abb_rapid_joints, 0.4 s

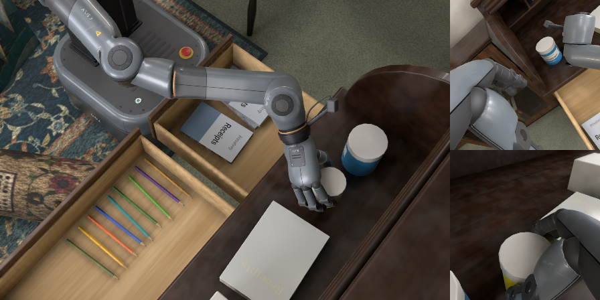R joints 73 28 -54 50 28 -67 112, 856 -183 190, 49 28 -82, 49 -87 -1, 55, tips 16 13 123, 27 84 125, 6 87 125, -16 80 121. L joints 107 54 -53 89 -98 102 -123, 508 25 440, 0 0 -100, -100 0 0, 96, tips 17 13 122, 29 -106 123, 6 -107 125, -18 -107 121. Torso joints 397. Camera 991 -674 1417, -27 31 -91, 77 64 -1
T_ROB_R: MoveAbsJ [72.9,28.4,-53.9,50.5,28.5,-67.3,112.0], vmax, fine, tool0;
T_ROB_R: g_MoveTo 55.4;
T_ROB_R: Set_thumb [15.8,13.2,123.3];
T_ROB_R: Set_index [26.9,83.6,124.7];
T_ROB_R: Set_middle [5.6,86.6,124.5];
T_ROB_R: Set_ring [-15.6,80.4,121.0];
T_ROB_L: MoveAbsJ [106.7,54.4,-53.3,89.4,-98.4,102.4,-123.5], vmax, fine, tool0;
T_ROB_L: g_MoveTo 96.0;
T_ROB_L: Set_thumb [16.8,12.6,122.0];
T_ROB_L: Set_index [29.1,-106.0,123.5];
T_ROB_L: Set_middle [5.6,-106.9,124.6];
T_ROB_L: Set_ring [-18.0,-107.0,121.0];
Set_torso [396.7];

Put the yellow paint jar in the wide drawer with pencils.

T_ROB_R: MoveAbsJ [67.6,37.8,-50.6,73.4,27.5,-80.3,117.0], vmax, fine, tool0;
T_ROB_R: g_MoveTo 40.7;
T_ROB_R: Set_thumb [21.3,54.9,110.5];
T_ROB_R: Set_index [24.9,56.6,119.7];
T_ROB_R: Set_middle [5.6,69.4,121.7];
T_ROB_R: Set_ring [-15.6,73.3,120.0];
T_ROB_L: MoveAbsJ [106.6,54.4,-53.3,89.6,-98.5,102.3,-123.3], vmax, fine, tool0;
Set_torso [398.2];
